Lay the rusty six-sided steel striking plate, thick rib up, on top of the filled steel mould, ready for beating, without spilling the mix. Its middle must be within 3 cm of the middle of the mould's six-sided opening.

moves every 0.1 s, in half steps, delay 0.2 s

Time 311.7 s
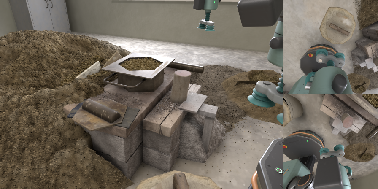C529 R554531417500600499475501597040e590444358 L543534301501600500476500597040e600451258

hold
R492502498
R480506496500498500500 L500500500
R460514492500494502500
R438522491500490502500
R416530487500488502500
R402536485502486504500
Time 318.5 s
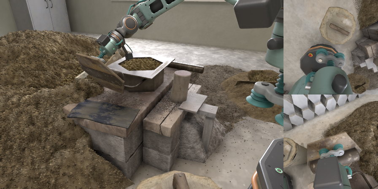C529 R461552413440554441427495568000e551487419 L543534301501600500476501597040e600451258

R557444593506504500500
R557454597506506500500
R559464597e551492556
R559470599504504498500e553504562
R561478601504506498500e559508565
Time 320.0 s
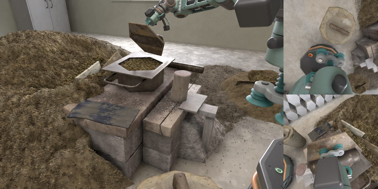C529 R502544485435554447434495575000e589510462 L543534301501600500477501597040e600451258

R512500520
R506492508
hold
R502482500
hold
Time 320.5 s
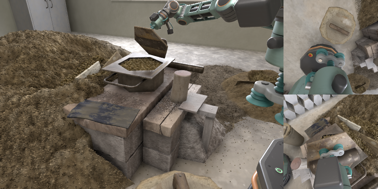C529 R506549492433553448436495577000e590516464 L543534301501600500477501597040e600451258

hold
R492486490506500494500
R482492478510500492500
R480500474516500488500
R484510478520502482500
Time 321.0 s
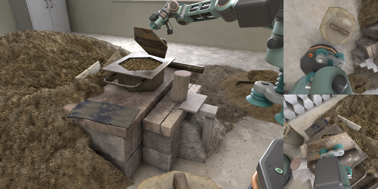C529 R504549490434555448436495576000e589513463 L543534302501600499477501597040e600451258

R480518478524502476500
R478524476528500472500
R476530474532500470500
R476534474534500470500
R476534476532500470500
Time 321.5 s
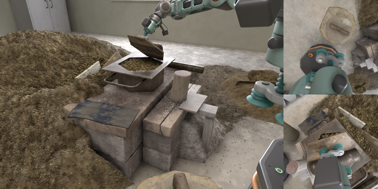C529 R497558483445573459435493575000e575502453 L543534301501600500477501597040e600451258

R478532478530500472500
R480532478530500474500
R482534480530500474500
R486534484528502474500
R490530488526502476500
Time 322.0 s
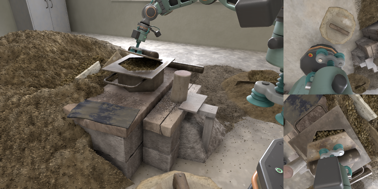C529 R491570477468593482432490573000e557499436 L543534301501600500477501597040e600451258

R494524492522500480500
R498520496520500482500
R500514500516502486500
R500508500512502490500
R502506502508502492500
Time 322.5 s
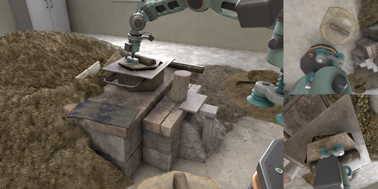C529 R489581475488599503430489571000e548504426 L543534301501600500477501597040e600451258

R504508502508500494500
R504510502
R502520504504502496530
hold
hold
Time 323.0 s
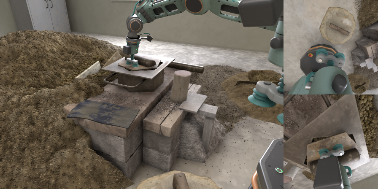C529 R489581475491599506430489570000e548505426 L543534301501600500477500597040e600451258

hold
hold
R506502502
R506506504502500498500
hold
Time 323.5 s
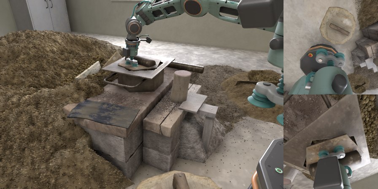C529 R488583474491599507430489570040e547506424 L543534301501600500476500597040e600451258

hold
hold
hold
R506494504
R506478504
R504454502
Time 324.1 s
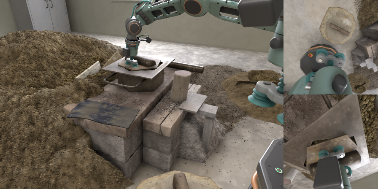C529 R488583474492599507429489570040e547506424 L543534301501600500477500597040e600451258

R500432500
R500414500
R502406500
R502414500500502500500
R502428500
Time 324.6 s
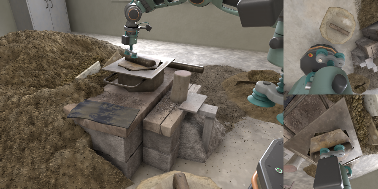C529 R488565474492599507429489570040e550496424 L543534301501600500477500597040e600451258

R502450500
R500468500
R500484500
hold
hold
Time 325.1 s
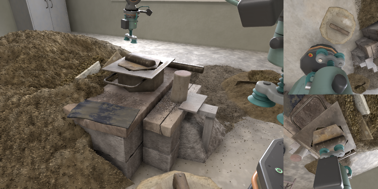C529 R488553474492599507430489570040e553490426 L543534301501600500477500597040e600451258

hold
hold
hold
hold
hold
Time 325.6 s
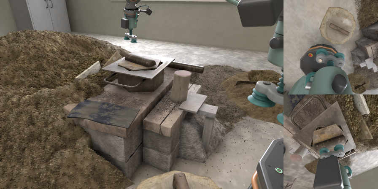C529 R488553474492599507430489570040e553490426 L543534301501600500477500597040e600451258

hold
hold
hold
hold
hold
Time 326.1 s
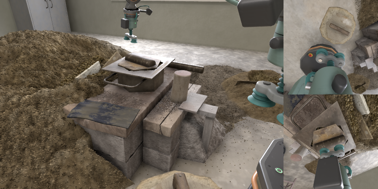C529 R488553474492599507430489570040e553490426 L543534301501600500477500597040e600451258

done
